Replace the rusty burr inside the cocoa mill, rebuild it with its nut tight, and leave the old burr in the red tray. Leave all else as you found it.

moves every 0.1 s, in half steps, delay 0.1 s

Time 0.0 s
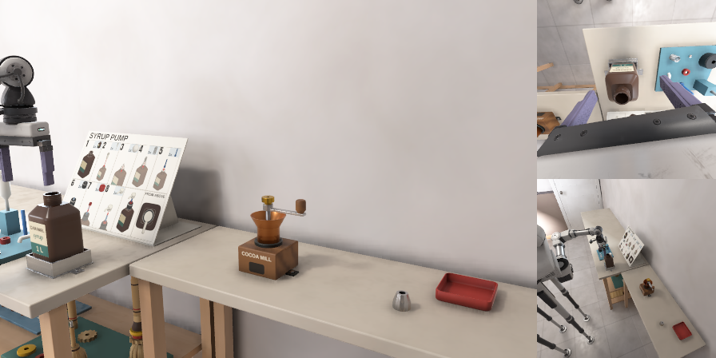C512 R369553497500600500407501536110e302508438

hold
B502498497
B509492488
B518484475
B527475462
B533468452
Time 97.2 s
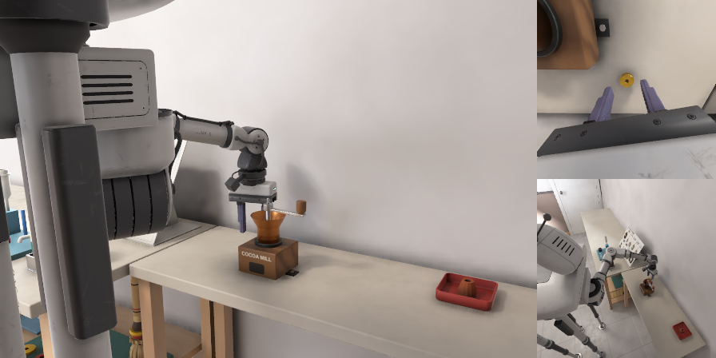C512 R490595531500600500405500532048e420517476

R498528499
R498534499
R498534499
R500526500
R500514500
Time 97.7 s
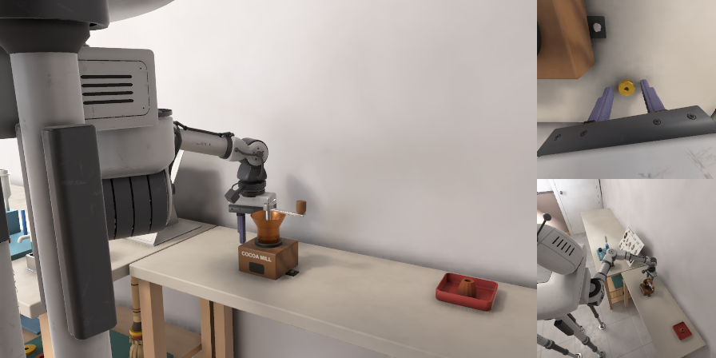C512 R489603531500600500405500532048e420522477

hold
hold
hold
R500500500499500502460
R500500500499500502460
R500500500500500500460
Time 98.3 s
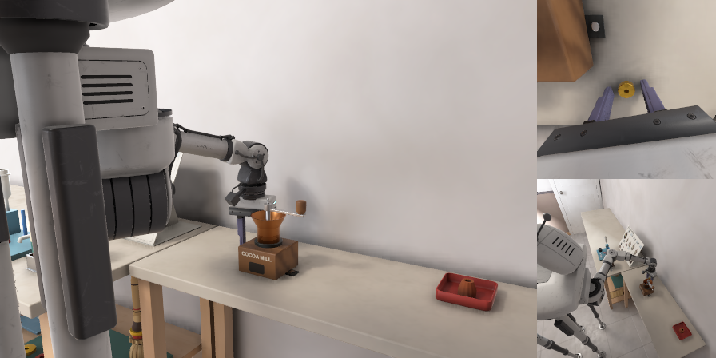C512 R490604531500600500405500532048e420522477

hold
hold
R500500500500500500465
hold
hold
R500494500
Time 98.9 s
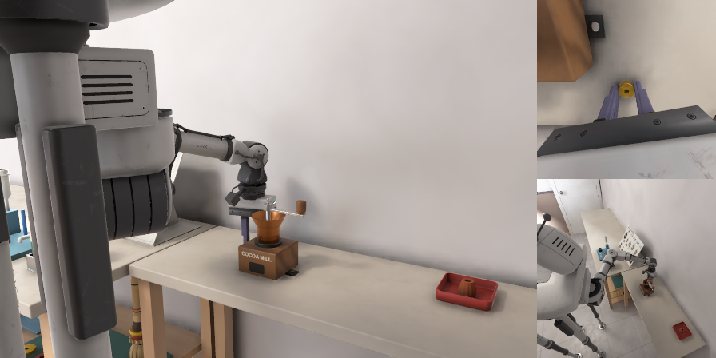C512 R489603530500600500405500532027e420522477

R500482500
R500460500e501472496
R500434500
R500410500500492500500
R500398497500478500500e498446486
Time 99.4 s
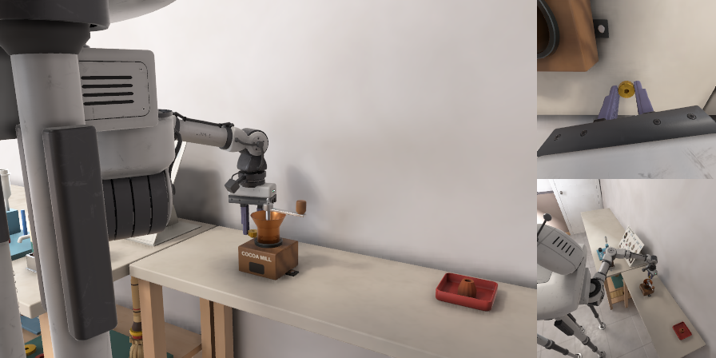C512 R489591531500600500405500530027e419515476

R502398494500462500500e502440484
R503406490500444500500
R505418484500432500500e497472490
R506430479498428499500e492490494
R509440472498428499500e492494494
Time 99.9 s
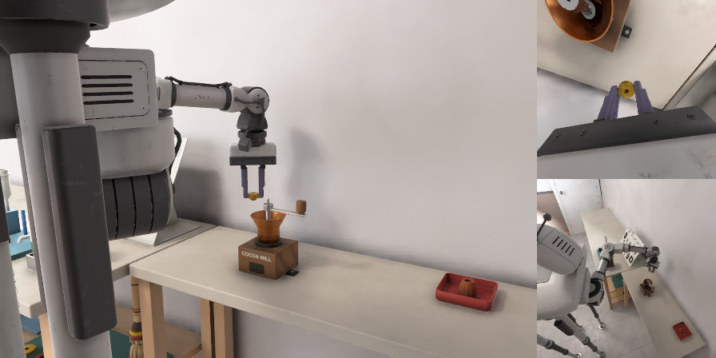C512 R490567527500600500402500480027e419505472

R512446464500428500500e492494494
R514454455500428500500e492494494
R516466449500426500500e492488491
R517478442498426499500e489498494
R520488435498428499500e489496494
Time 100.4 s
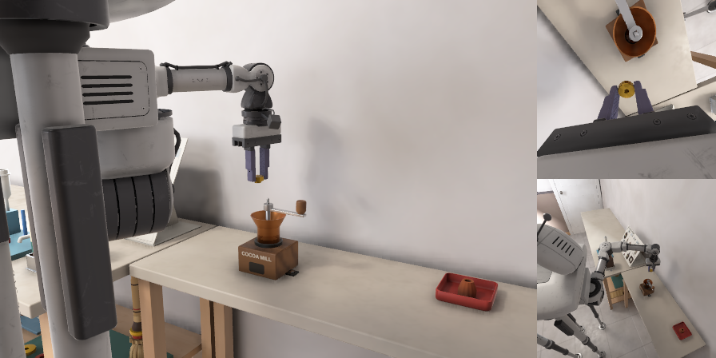C512 R494557516500600500435500424027e416503470

R521500430500430500500e491500495
R524510425500434500500e493510500
R520518437498446499500
R511524463498468499500
R504522485500486500500
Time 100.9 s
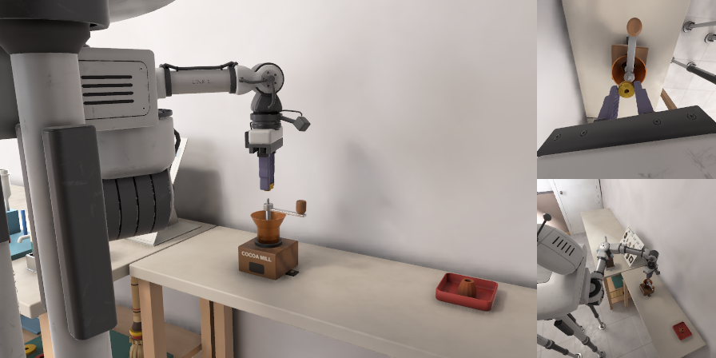C512 R499559500500600500479500402027e414504470

hold
R502504501500498500500
hold
hold
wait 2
R497504500
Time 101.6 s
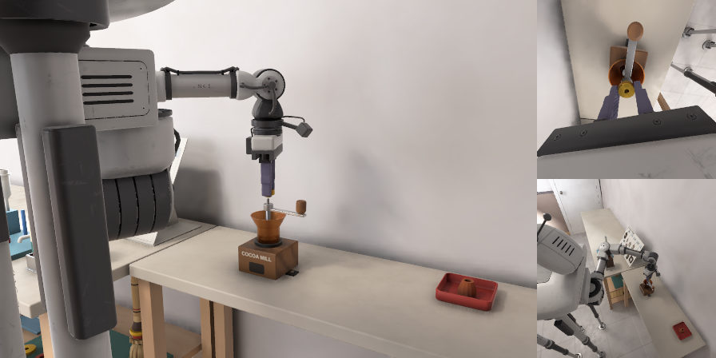C512 R500561499500600500481500402027e414504470

R497508500
R500510500
R501512498
R500512500
R500512500
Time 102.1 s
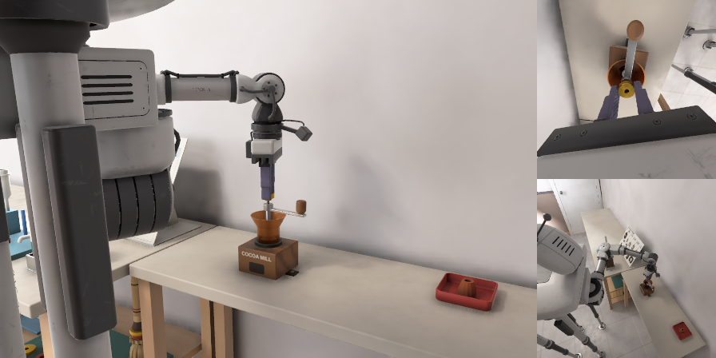C512 R499564499500600500481500402027e414506470

R500510500
R500512500
R500500500
hold
hold
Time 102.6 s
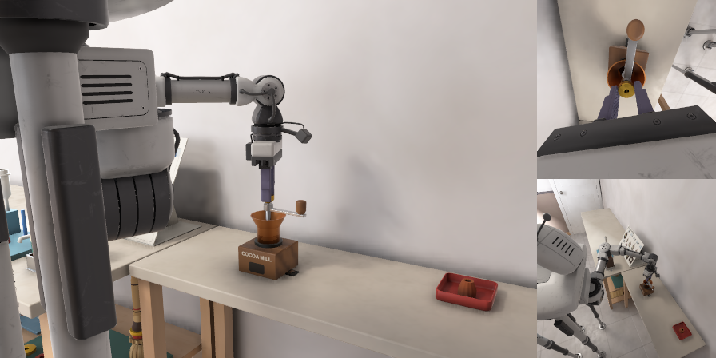C512 R499564499500600500481500402027e414506470

hold
hold
hold
R500500500500522500500
R500500500500548500500
R500500500500578500500e500522507
